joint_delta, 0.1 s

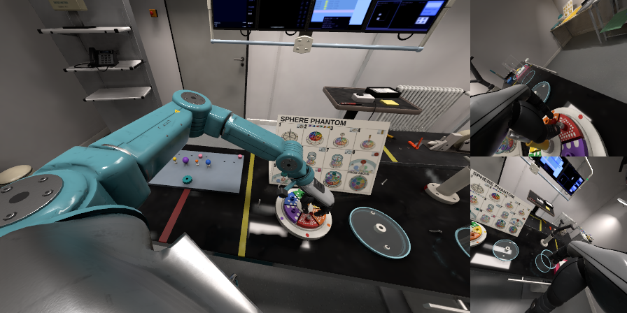R joints 25 116 11 123 110 -73 36, 341 -356 427, 0 0 -100, 100 0 0, 96, tips 15 -12 123, 21 106 124, 4 106 125. L joints 90 31 -108 99 85 -32 -2, 448 26 97, 2 -4 -100, -33 94 -4, 7, tips 15 -32 124, 16 -63 125, 7 -45 63. Torso joints 451. Base. Head 39 42. Camera 94 53 565, 58 47 -67, 63 -77 0

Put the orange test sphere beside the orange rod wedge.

R500501501500501500500500 L523514497517519493495510t500507500i499494500m500501507 B500500500
